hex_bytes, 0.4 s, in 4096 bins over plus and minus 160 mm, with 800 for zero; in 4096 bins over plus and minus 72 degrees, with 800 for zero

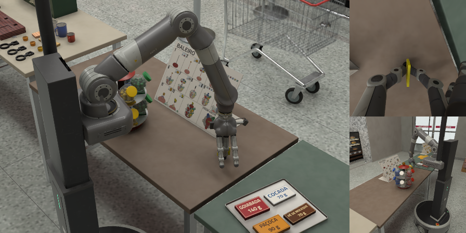R 204 1452 1788, 1 100 -9, 10 -9 -99, 2, tips 0 -14 176, 30 125 157, 0 12 179, -30 121 160. Base. Camera 1493, -1 58 82, 100 1 0

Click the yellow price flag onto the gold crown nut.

7FA8047BF800800800FFF80094673980077486E80061E69B80076188C800800800
